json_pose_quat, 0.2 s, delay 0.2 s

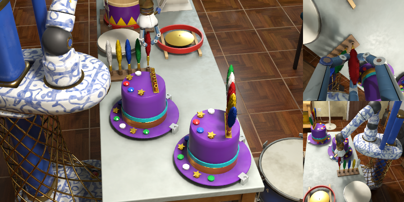R 325 359 184, 0 1 -100, 61 -79 0, 21, tips 0 -18 146, 16 9 146, -16 9 146. Base. Camera 685 -1323 1260, -16 75 -64, 98 19 -2
{"arm": {"position": [0.325, 0.359, 0.184], "rotation": [0.003, -0.947, -0.321, -0.002], "gripper": 0.021, "thumb": [0.000, -0.018, 0.146], "index": [0.016, 0.009, 0.146], "middle": [-0.016, 0.009, 0.146]}, "base": [0.000, 0.000, 0.000]}

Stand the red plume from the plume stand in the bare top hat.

{"arm": {"position": [0.341, 0.305, 0.248], "rotation": [0.001, -0.909, -0.417, -0.001], "gripper": 0.007, "thumb": [0.000, -0.007, 0.141], "index": [0.002, 0.000, 0.138], "middle": [-0.002, 0.001, 0.138]}}
